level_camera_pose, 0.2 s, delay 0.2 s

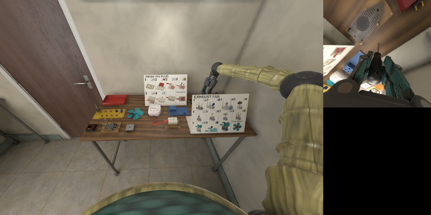R 373 534 782, -23 96 -16, 56 0 -83, 32. Camera 706, 0 66 75, 100 0 0
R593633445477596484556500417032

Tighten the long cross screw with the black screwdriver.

R593635445498600499556500417023
